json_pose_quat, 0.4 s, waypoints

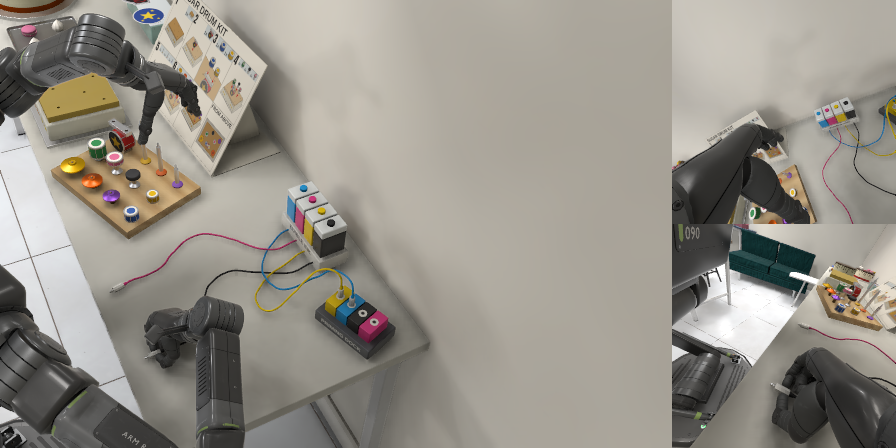R 305 -207 -4, -33 9 -94, 28 96 0, 2, tips 18 33 106, 18 57 108, 7 43 74, -10 40 66, -21 39 59. L 500 -69 362, 0 0 -100, -100 0 0, 96, tips 15 12 123, 21 -106 124, 4 -106 125, -13 -107 122, -28 -104 102. Base. Camera -129 -888 1160, 57 40 -71, 64 -77 8
{"right": {"position": [0.305, -0.207, -0.004], "rotation": [0.171, -0.137, -0.975, -0.023], "gripper": 0.002, "thumb": [0.018, 0.033, 0.106], "index": [0.018, 0.057, 0.108], "middle": [0.007, 0.043, 0.074], "ring": [-0.010, 0.040, 0.066], "little": [-0.021, 0.039, 0.059]}, "left": {"position": [0.500, -0.069, 0.362], "rotation": [0.000, -0.707, 0.707, 0.001], "gripper": 0.096, "thumb": [0.015, 0.012, 0.123], "index": [0.021, -0.106, 0.124], "middle": [0.004, -0.106, 0.125], "ring": [-0.013, -0.107, 0.122], "little": [-0.028, -0.104, 0.102]}, "base": [0.000, 0.000, 0.000]}

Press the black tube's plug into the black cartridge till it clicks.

{"right": {"position": [0.305, -0.208, -0.006], "rotation": [0.172, -0.137, -0.975, -0.023], "gripper": 0.000, "thumb": [0.021, 0.057, 0.091], "index": [0.024, 0.036, 0.091], "middle": [0.007, 0.043, 0.071], "ring": [-0.010, 0.040, 0.063], "little": [-0.021, 0.039, 0.057]}}
